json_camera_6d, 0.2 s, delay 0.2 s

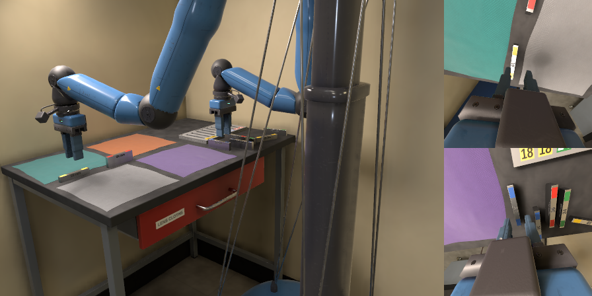R 6 -58 1370, 3 96 29, 63 -24 73, 30. L -441 19 1123, 3 96 29, 80 15 -59, 30. Base. Camera 1210, -3 -96 -29
{"right": {"position": [0.006, -0.058, 1.370], "rotation": [-0.772, -0.164, 0.614, 0.635, -0.243, 0.734], "gripper": 0.030}, "left": {"position": [-0.441, 0.019, 1.123], "rotation": [0.605, -0.251, 0.755, 0.795, 0.155, -0.586], "gripper": 0.030}, "base": [0.000, 0.000, 0.000]}

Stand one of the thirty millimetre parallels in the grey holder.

{"right": {"position": [0.006, -0.059, 1.369], "rotation": [-0.772, -0.165, 0.613, 0.635, -0.244, 0.733], "gripper": 0.030}, "left": {"position": [-0.441, 0.019, 1.122], "rotation": [0.605, -0.252, 0.755, 0.795, 0.156, -0.586], "gripper": 0.030}, "base": [0.018, -0.006, 0.005]}
